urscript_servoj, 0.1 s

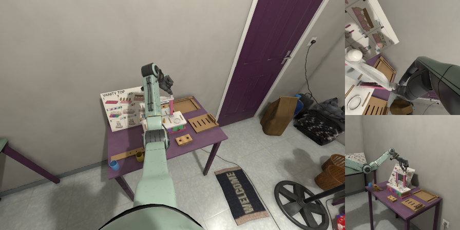R joints 16 57 70 -27 -86 -19, 797 -318 314, -17 -53 -83, 96 -29 -1, 0, tips 20 44 148, 22 68 150, 8 52 90, -13 48 80. Torso joints 580. Base. Head -23 43. Camera 106 -33 805, 67 -29 -69, -40 -92 0
servoj([0.2706, 0.9901, 1.2210, -0.4788, -1.5023, -0.3250])
rq_move(255)
set_thumb([0.020, 0.044, 0.148])
set_index([0.022, 0.068, 0.150])
set_middle([0.008, 0.052, 0.090])
set_ring([-0.013, 0.048, 0.080])
set_torso([0.580])
set_base([0.000, 0.000, 0.0000])
set_head([-0.4090, 0.7592])

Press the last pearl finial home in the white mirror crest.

set_thumb([0.020, 0.048, 0.148])
set_index([0.022, 0.063, 0.150])
set_base([0.000, 0.000, 0.0001])
set_head([-0.4090, 0.7608])
